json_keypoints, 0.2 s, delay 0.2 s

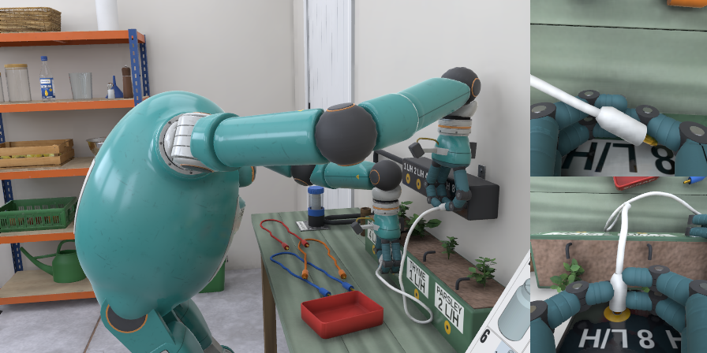R 523 -320 227, -7 0 -100, -7 100 0, 6, tips 0 -12 128, 12 11 132, -12 11 130. L 474 -130 25, 1 -3 -100, 1 100 -3, 0, tips 0 1 122, 12 -1 125, -12 -3 125. Base. Camera 86 -1211 497, 10 97 -20, 99 -11 -3
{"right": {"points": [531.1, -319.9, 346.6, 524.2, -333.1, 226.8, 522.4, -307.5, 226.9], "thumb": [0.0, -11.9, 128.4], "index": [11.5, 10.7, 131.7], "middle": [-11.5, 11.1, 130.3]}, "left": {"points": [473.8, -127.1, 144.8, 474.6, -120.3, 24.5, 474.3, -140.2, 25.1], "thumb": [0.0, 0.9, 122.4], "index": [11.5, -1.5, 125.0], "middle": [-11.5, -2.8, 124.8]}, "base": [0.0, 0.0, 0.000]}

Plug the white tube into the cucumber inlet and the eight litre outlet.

{"right": {"points": [539.3, -320.4, 344.6, 531.9, -330.4, 224.9, 530.6, -310.4, 225.0], "thumb": [0.0, 9.4, 111.9], "index": [11.5, -10.7, 116.5], "middle": [-11.5, -9.3, 117.5]}, "left": {"points": [487.8, -123.2, 141.8, 485.6, -115.1, 21.7, 486.0, -135.1, 22.0], "thumb": [0.0, -12.3, 114.5], "index": [11.5, 13.0, 118.5], "middle": [-11.5, 10.6, 119.2]}, "base": [0.4, 0.0, 0.001]}
